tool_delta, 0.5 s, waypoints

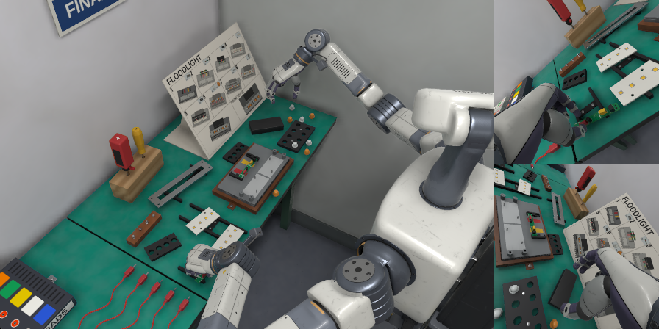R 128 899 1184, 0 100 0, -97 0 -24, 65, tips 15 7 124, 23 87 126, 6 87 125, -10 40 66, -22 39 60. L -112 1026 590, -10 99 7, 82 12 -56, 6, tips 15 -31 124, 15 -62 126, 7 -44 74, -10 -40 66, -22 -39 59. Base. Camera 1068, 0 72 69, 100 0 0

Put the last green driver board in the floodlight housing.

R500500500500500500501t500500500i500500500m500500500r500500500l500500500 L500502515500500500499t500498500i500502500m500500500r500501499l500500499
